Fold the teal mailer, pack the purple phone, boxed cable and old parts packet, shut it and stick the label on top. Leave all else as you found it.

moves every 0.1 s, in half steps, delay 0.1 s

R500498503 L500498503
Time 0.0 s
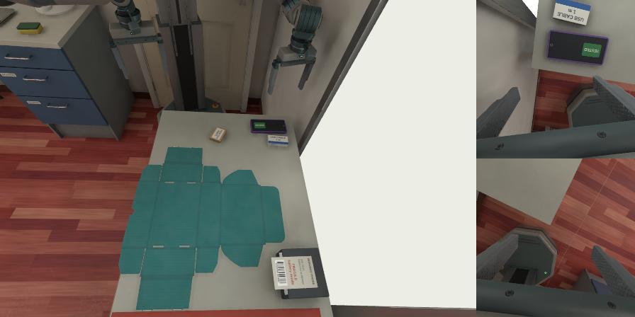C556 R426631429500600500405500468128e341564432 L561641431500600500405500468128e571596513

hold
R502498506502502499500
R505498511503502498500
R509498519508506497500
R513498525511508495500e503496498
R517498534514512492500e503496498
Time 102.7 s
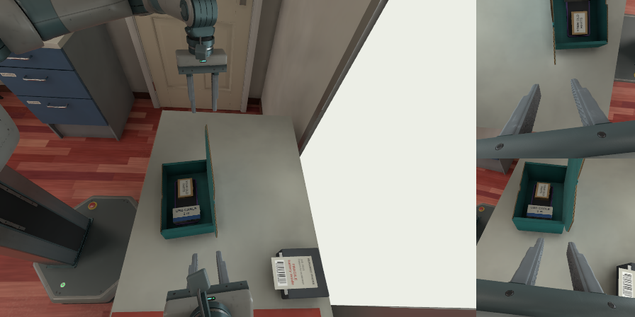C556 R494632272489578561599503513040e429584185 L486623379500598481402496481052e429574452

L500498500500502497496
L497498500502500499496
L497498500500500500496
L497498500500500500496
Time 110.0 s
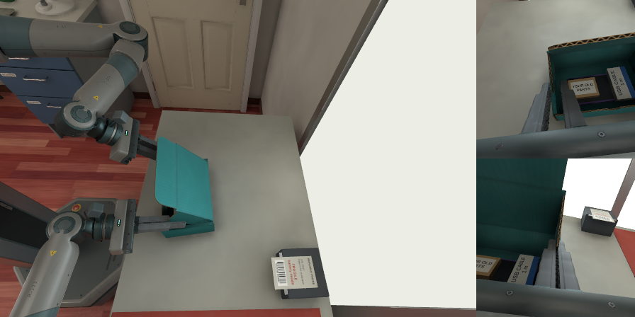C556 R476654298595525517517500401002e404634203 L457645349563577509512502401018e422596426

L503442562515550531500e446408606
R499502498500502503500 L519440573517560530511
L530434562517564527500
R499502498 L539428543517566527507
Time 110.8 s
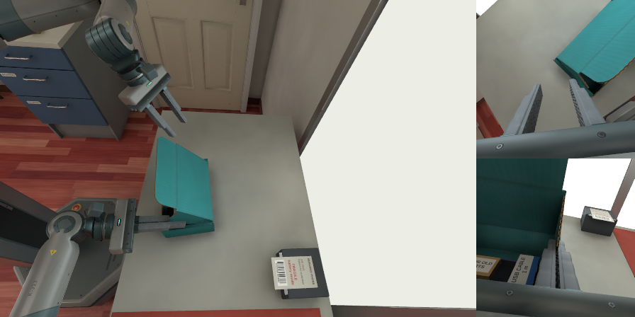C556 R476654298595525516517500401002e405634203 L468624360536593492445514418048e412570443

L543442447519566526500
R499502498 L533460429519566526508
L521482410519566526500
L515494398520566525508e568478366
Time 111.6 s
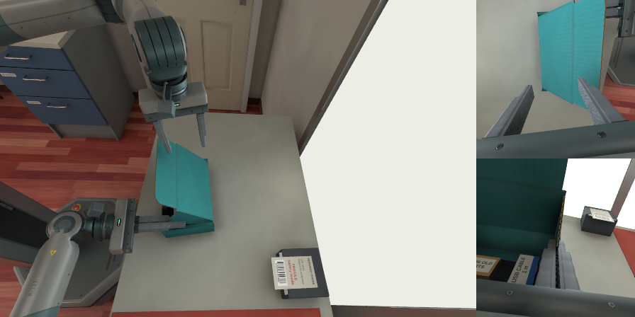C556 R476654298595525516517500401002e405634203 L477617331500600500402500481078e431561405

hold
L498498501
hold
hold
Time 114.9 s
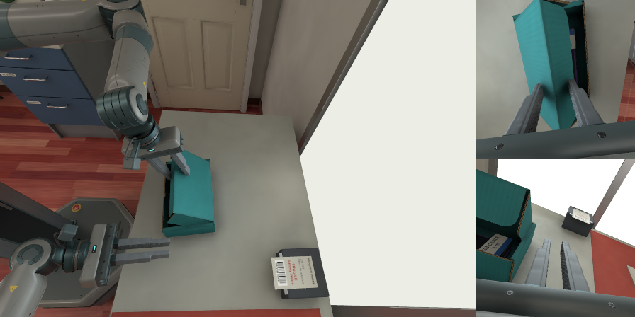C556 R474650275596526513522463410024e398621185 L467644329533594505406533487045e431573410

R595498453412486488500e538430497 L478538501507500458500
R604504469412486488500e548438515 L481540501507500458500
R609506480413486489500e554446530 L484540502507500458500
R613508485411484490504e557446538 L483536500503500473500
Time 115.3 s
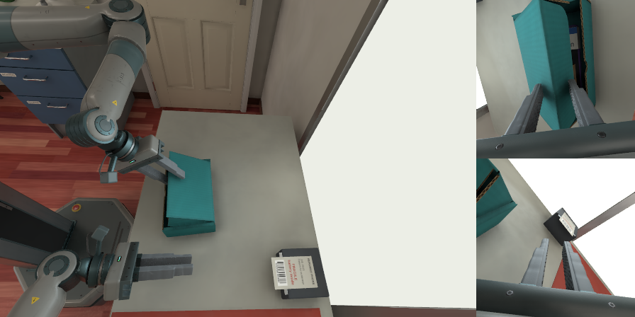C556 R489650270597525509524426437024e405610185 L465649329552585508416553488045e431578408

R611508486410484489500e556452543 L483528500498500501500
R611510486413486489500e557452548 L480520500496500528503
R611512489417486488500e554460554 L480516500495500544500
R617516494434490491500e552474561 L480516500493500547507
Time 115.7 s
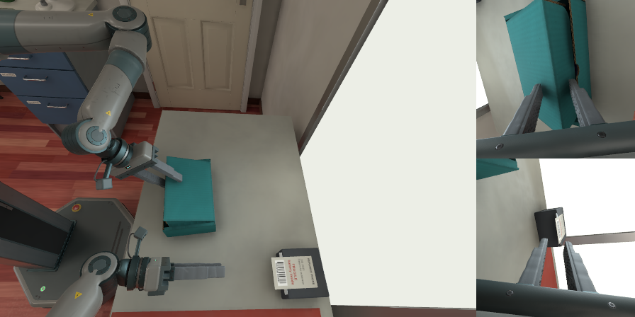C556 R511653267598521505522403489028e414602192 L462654329543590506411544488054e431580408

R625524498e547494567 L480518500491498549500
R607524501e538502559 L479520498491500549506
R567516503e523504538 L479522498494500549500
Re510502517 L483520497493500545505
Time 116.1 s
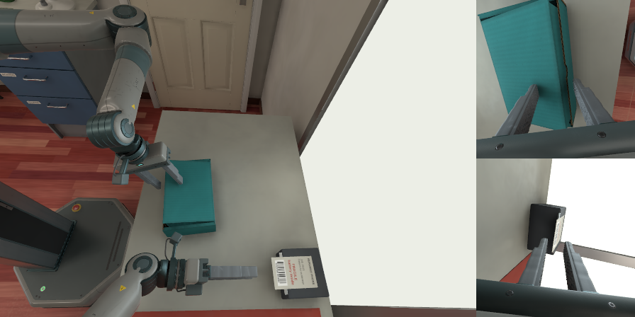C556 R527657267598520504520402501028e421601202 L459657329520598503403520486061e431581410

L486520498494500539500
R497498502500500500500 L492518499494500529500
R497498502
L503484500499500508497
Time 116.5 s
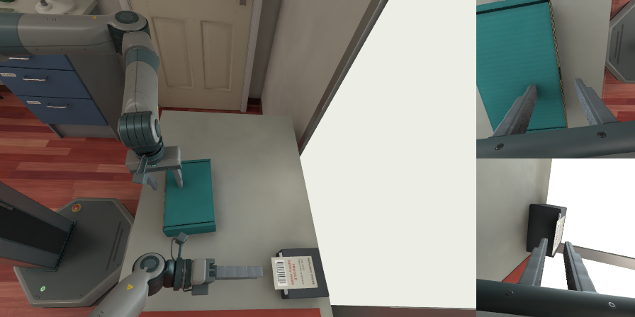C556 R528657267598521504521402501028e421601202 L458660328501600500401501486066e431584409

L516440501e506462488
L543414498500500500467
L579418492
L608440488500500500466
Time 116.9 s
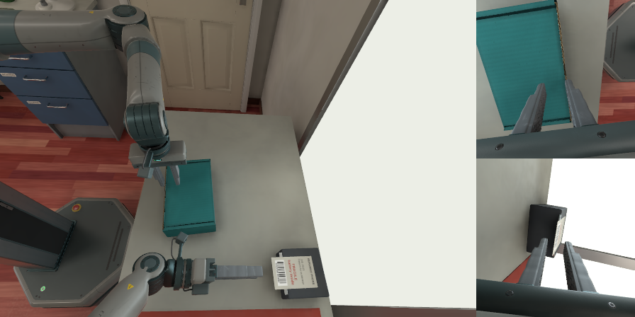C556 R527657267598520504520402501028e421601202 L466648327500600500401500486017e432578407

L627456487
L608468488
L565480495
L526490498
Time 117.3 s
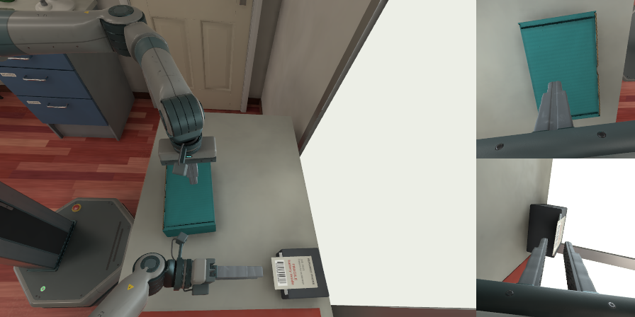C556 R528657267598521504521402501028e421601202 L483643325499600500401499486000e434575396

hold
hold
hold
hold
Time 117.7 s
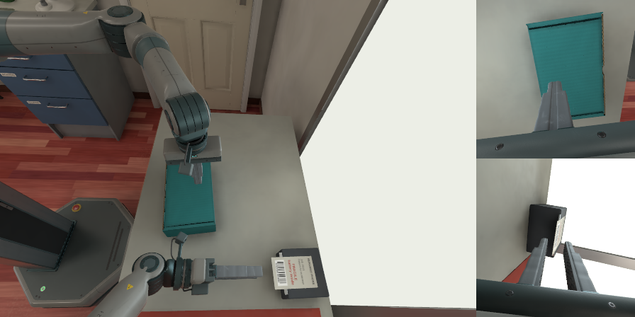C556 R528657267598521504521402501028e421601202 L483643325500600500401500486000e434575396

hold
L497500502
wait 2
B502500500
B508501500
B513502500
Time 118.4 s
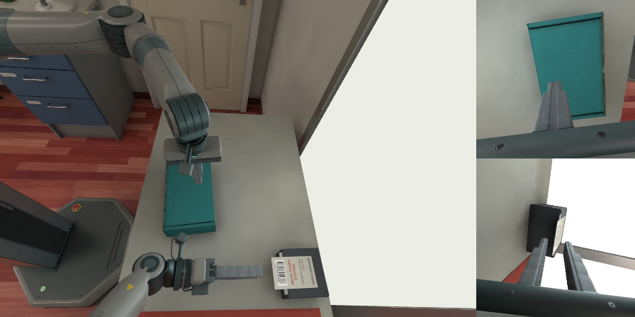C556 R528656267598520504520402501028e422601202 L484643326500600500401500486000e436575396

B511501500
hold
hold
L490490500500500497500
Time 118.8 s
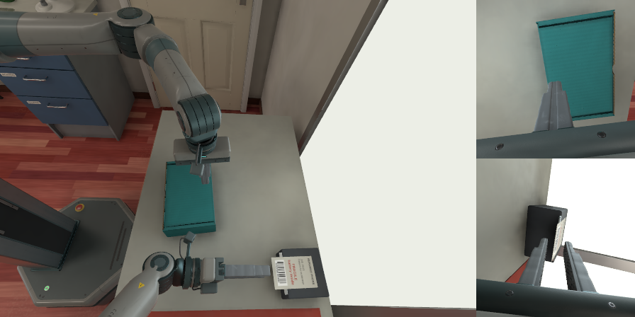C556 R532657268598521504521402501028e425601202 L488644326500600500401500486000e439575397

L494494502
hold
hold
hold
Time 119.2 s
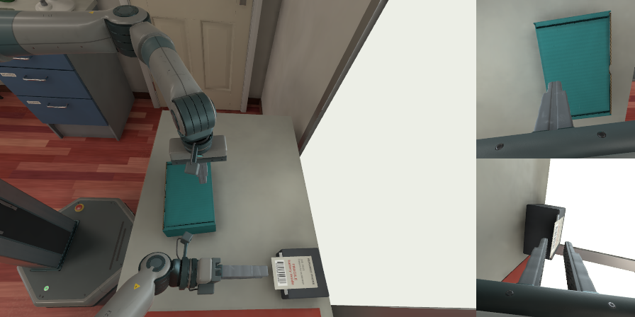C556 R531657267598521504521402501028e425601203 L487643326500600500401501486000e438575396

hold
hold
hold
hold
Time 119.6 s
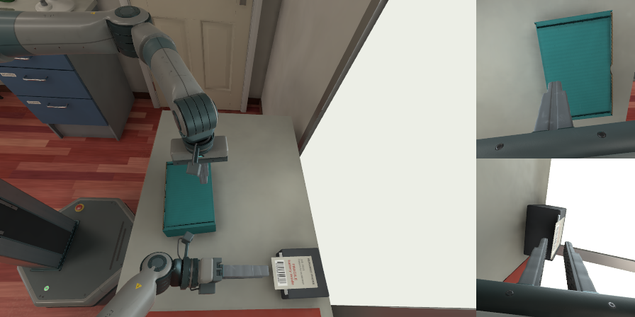C556 R531657267598521504521402501028e425601202 L487643326500600500401500486000e438575397

R501498502
R517502503
R534504502
R547508503
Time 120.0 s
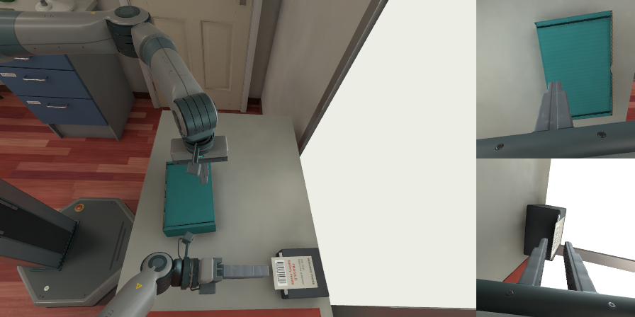C556 R533657267598521504521402501028e426601204 L487644326500600500401500486000e438575396

R550508504
R534506502
hold
R503500500
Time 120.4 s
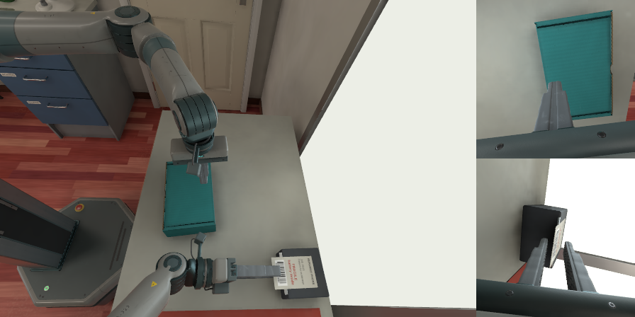C556 R541659268598521504520402501028e427603208 L487644326500600500401500486000e438575396

hold
R498498501500498500472
hold
hold
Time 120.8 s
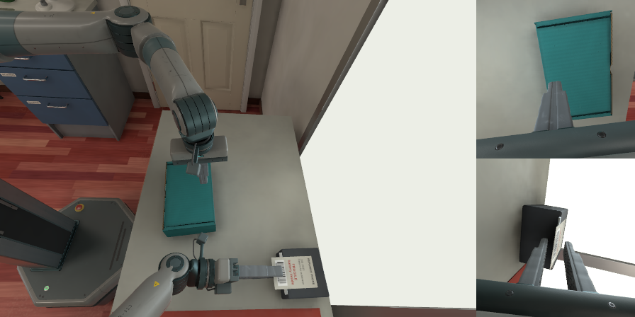C556 R541659268598520505520402501001e427603207 L487643326500600500401500486000e438575397

hold
hold
hold
R493494500
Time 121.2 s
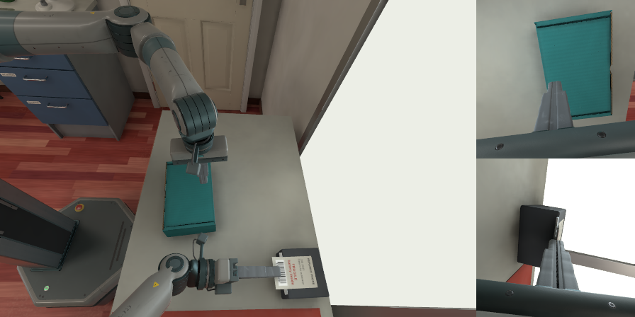C556 R541658268598520505519402501000e427603207 L487643326500600500401500486000e438575396

R486482501e502484496
R473460500e500466483
R456436500
R427420501
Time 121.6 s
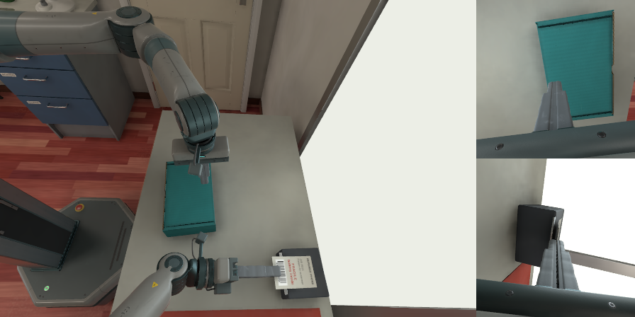C556 R537652268598521505521402501000e427598204 L487644326500600500401500486000e438575397

R410418506
R394440525500498500500e483470463
R383466546500496500500e489486478
R376486561500494500500e495504494
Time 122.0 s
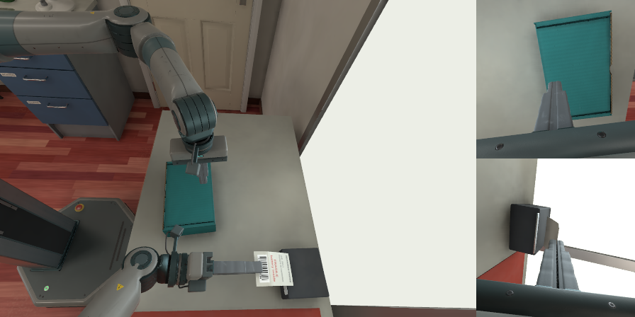C556 R519643272598521506521402501000e423592197 L487644326500600500401500486000e438575396

R372494566500494500500e500516503
R372496566500494500500e503522510
R372498566500494500500e508526521
R375498569499492498500e511532529
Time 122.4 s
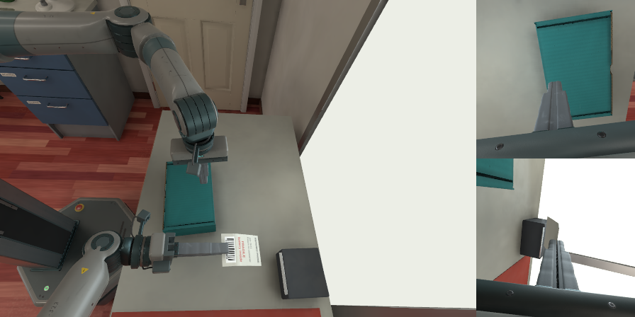C556 R498642282597521510521402502000e423595198 L487643326500600500401500486000e438575396

R375500573499492498500e515538538
R385500584e525544561
R396500595500496500500e533548582
R412502611e540552609
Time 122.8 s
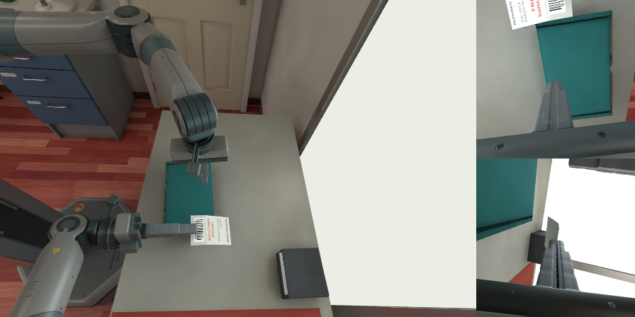C556 R480642296597521513521402503000e427602206 L487643326500600500401500486000e438575396

R428504622e540554627
R438504629e536552642
R446506626e528550640
R453524601e513550617
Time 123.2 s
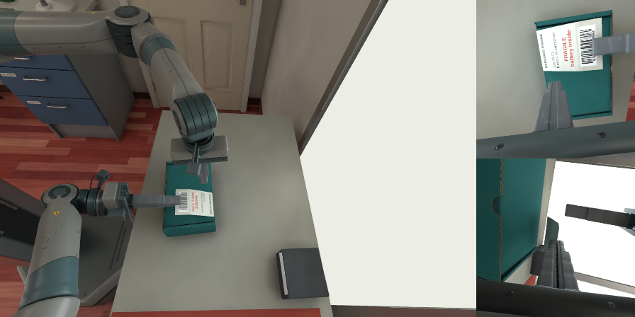C556 R470644317597521513521402503000e433610229 L487644326500600500401500486000e438575396

R462544570e499550580 L496502501
R469560535e489548543 L487530499
R475562513e484544519 L477560499
R484548502e488530504 L478578501
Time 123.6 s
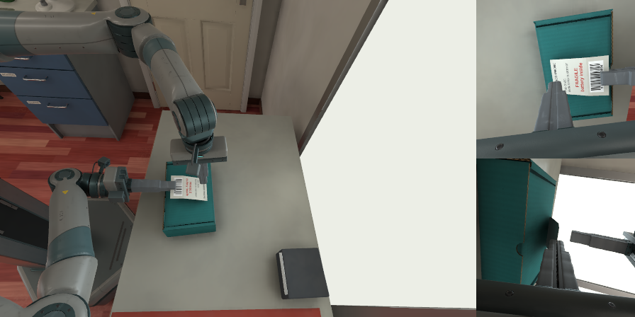C556 R465652324597521513521402503000e432619240 L486648326500600500401500486000e438577397

L488572501
L496560501498500501500
L497546500
R497498500 L497530500
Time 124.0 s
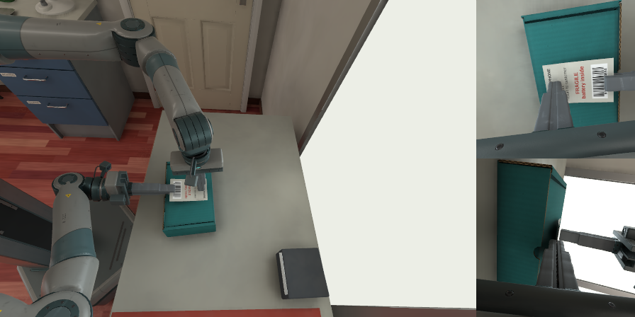C556 R464655324597521513521402503000e432621240 L484659326500600500401500486000e438584398

hold
hold
hold
R497498500500500500512
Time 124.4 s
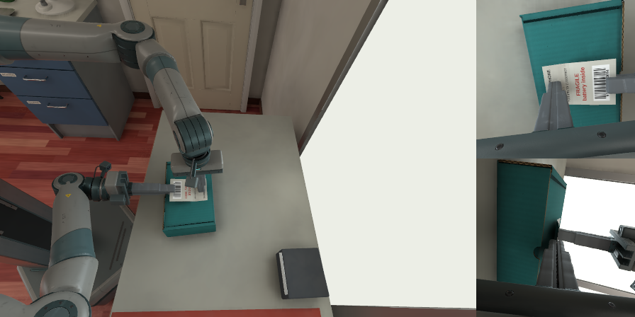C556 R464655324597521513521402503000e432621240 L484659326500600500401500486000e438584398

hold
hold
hold
R494494475
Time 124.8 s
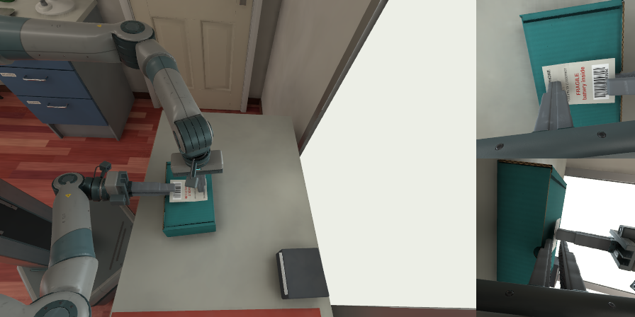C556 R464655324597521513521402503012e432621240 L484659326500600500401500486000e438584397

R491488433
R500482391e474492376 L497502500
R519480370 L497482500
R540474367502500499515 L473466497500500500527
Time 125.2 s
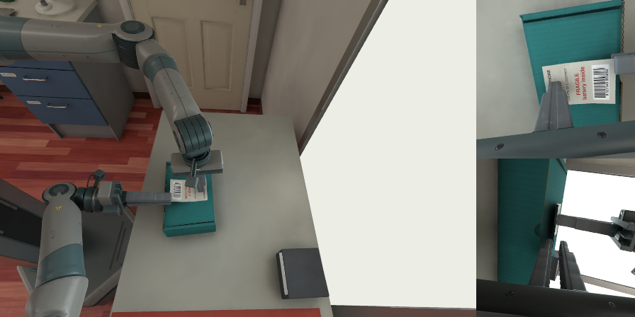C556 R464653310597522513521402503012e428619224 L484659326500600500401500486000e438584397

R551464374e463432354 L431458491
R555454378502500499530e460418363 L407472488
R557452382e455412370 L417502491
R562452381500500500516e446414378 L449526495
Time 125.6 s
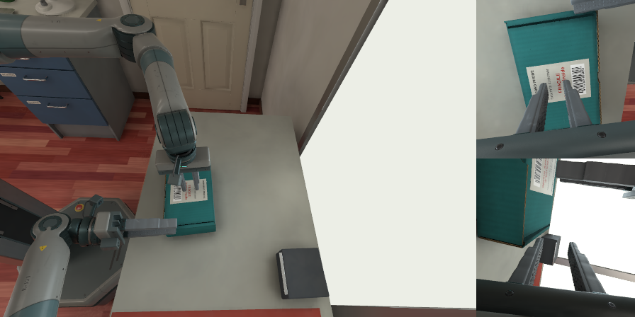C556 R474647289597521514521402503043e422607200 L473654325501600500401501486027e437582402

R565454381e438418384 L476542498
R554460401e444434410 L492540499
R530474439
R510486476
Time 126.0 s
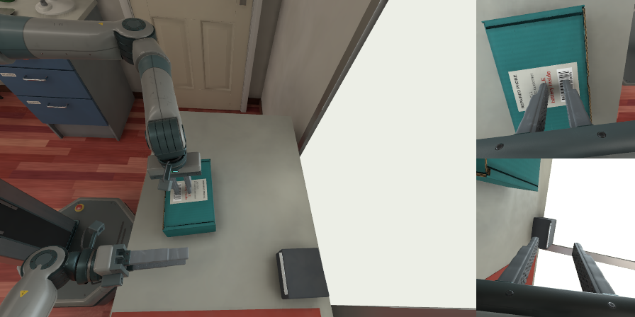C556 R483640271597521514521402503059e412595184 L470660324501600500401501486027e436585403

hold
hold
hold
hold
hold
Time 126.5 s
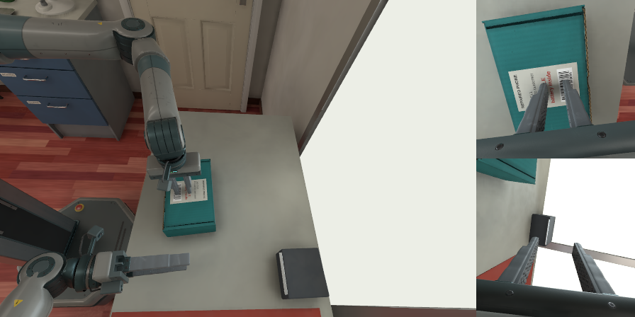C556 R483640270597521513521402503059e412595183 L470660324501600500401501486027e437585402

L495466506500502503504
L491422519500502503514e497454520
L485394551e488438551
L471394583500500500510e474436580
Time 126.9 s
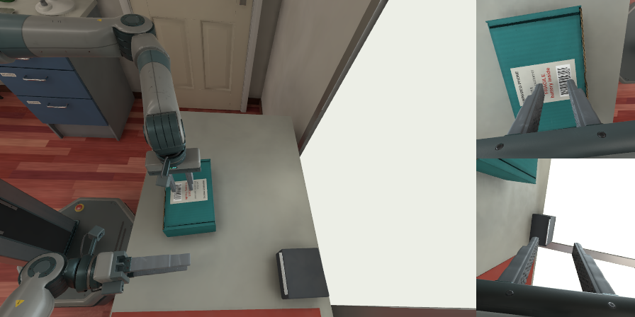C556 R483640270597521514521402502059e412595183 L469648329500600500401500486050e436579405

L461410610
L460420618500500500509
L459426621
L462432614
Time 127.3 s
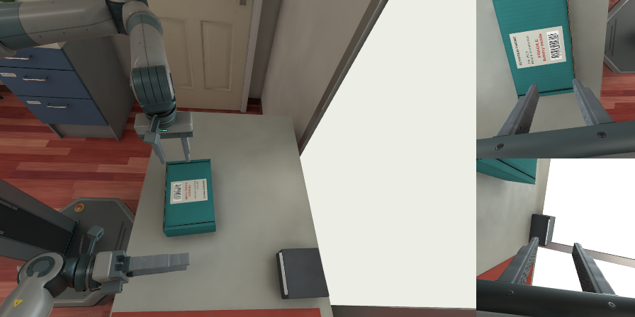C556 R483640271597521513521402503059e412595183 L463635348501600500401501486060e429571423

L471450583
L483472545
hold
hold
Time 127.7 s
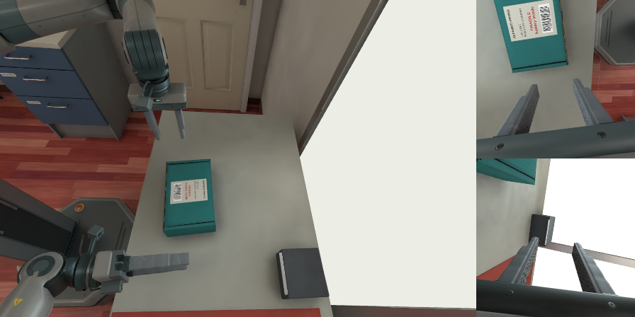C556 R483640271597521513521402503059e412595183 L460630356500600500401500486060e424569433

hold
hold
hold
hold
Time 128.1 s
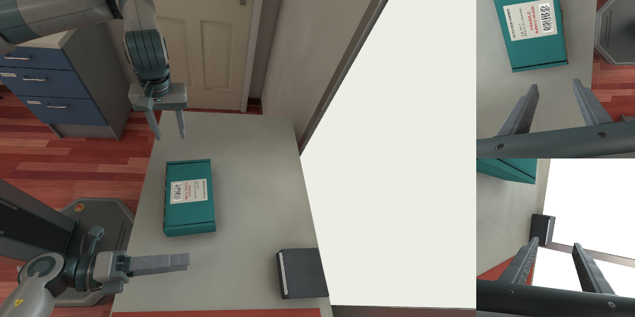C556 R483640271597521513521402503059e412595183 L460630356500600500401500486060e424569432

hold
hold
hold
hold
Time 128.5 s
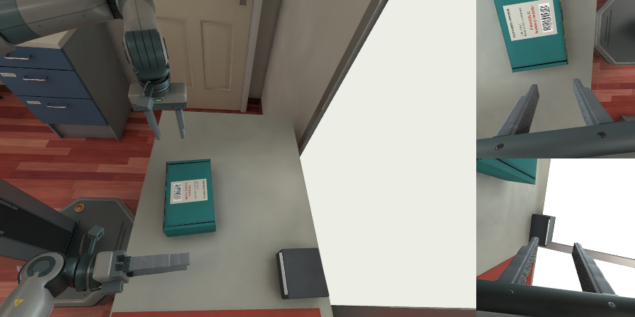C556 R483640271597521513521402503059e412595183 L461630356500600500401500486060e424569432

hold
hold
hold
hold
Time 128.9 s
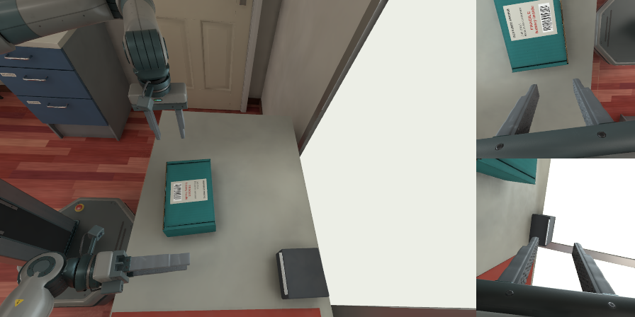C556 R483640271597521513521402503059e412595183 L461630356500600500401500486060e424569432

done
